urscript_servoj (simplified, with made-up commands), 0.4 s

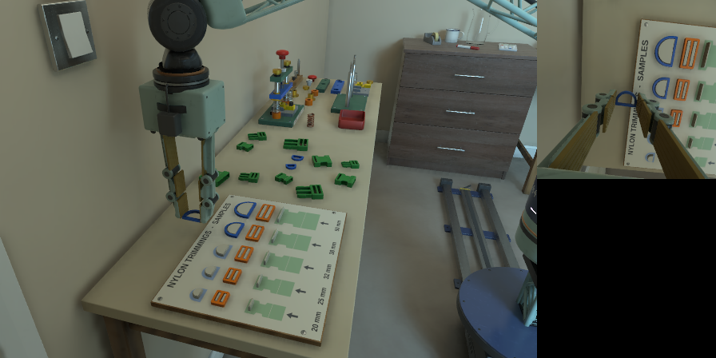R joints -33 62 45 0 72 -56, 924 570 70, 1 0 -100, -100 2 -1, 40. Torso joints 20. Camera 605 1148 484, 25 -84 -48, -96 -28 1
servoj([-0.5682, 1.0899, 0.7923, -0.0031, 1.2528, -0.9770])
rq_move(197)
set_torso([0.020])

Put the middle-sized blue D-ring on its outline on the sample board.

servoj([-0.5864, 1.0788, 0.8177, 0.0146, 1.2628, -1.5556])
rq_move(205)
